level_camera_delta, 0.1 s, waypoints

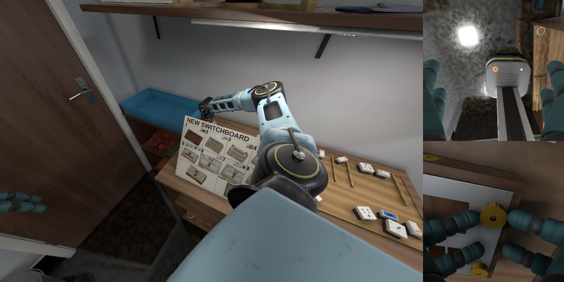R -12 583 598, 2 100 8, -97 0 25, 25, tips 18 -20 109, 19 21 110, -19 17 107, -19 -17 107. L -465 354 76, 0 100 0, 58 0 81, 112, tips 19 66 131, 19 -66 131, -19 -66 131, -19 66 131. Base. Head -54 46. Camera 625, 0 72 70, 100 0 0

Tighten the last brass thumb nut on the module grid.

R490500500500441500508t500496499i500503500m500505501r500495501 L500499500500500500500 B500500500 E501500
